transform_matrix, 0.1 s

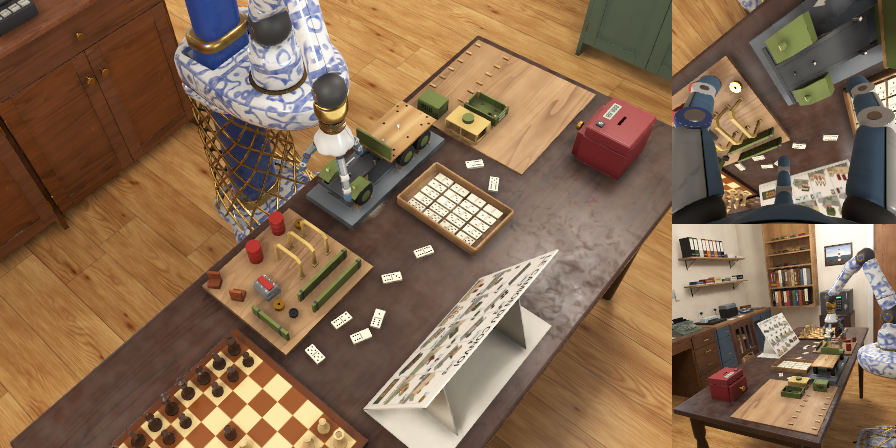R 410 -170 169, 0 -1 -100, 88 48 -1, 142, tips 0 -83 147, 70 41 147, -71 41 147. Base. Camera 1162 -936 1398, -42 42 -80, 76 65 -6
matrix: -0.481 0.877 -0.003 0.410 0.877 0.481 -0.006 -0.170 -0.003 -0.006 -1.000 0.169; gripper: 0.142; thumb: 0.000 -0.083 0.147; index: 0.070 0.041 0.147; middle: -0.071 0.041 0.147
base: 0.000 0.000 0.000

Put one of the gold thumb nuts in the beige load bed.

matrix: -0.481 0.877 -0.004 0.411 0.877 0.481 -0.006 -0.170 -0.004 -0.006 -1.000 0.169; index: 0.071 0.041 0.147; middle: -0.070 0.040 0.147
base: 0.002 -0.046 0.000
